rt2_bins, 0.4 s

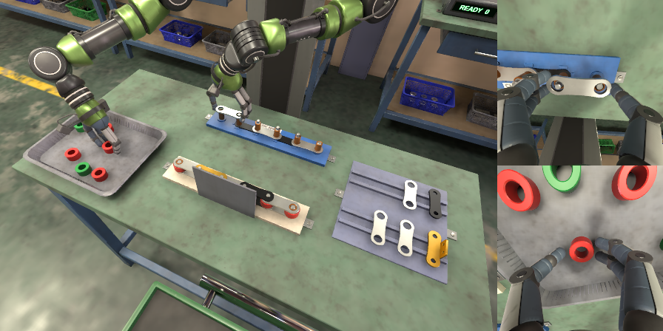R 435 -435 865, 0 0 -100, -42 -91 0, 44, tips 0 -31 146, 12 30 147, -12 30 146. L 260 -119 899, 3 3 -100, -29 -95 -4, 87, tips 0 52 146, 12 -50 147, -12 -53 146. Base. Camera 884 43 1439, -62 -9 -78, -18 98 2

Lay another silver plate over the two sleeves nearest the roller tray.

0 128 128 128 128 128 128 167 128 128 128 128 128 128 128 128 128 128 128 118 128 128 128 110 128 128 128 128 128 128 128 128 128 128 128 128
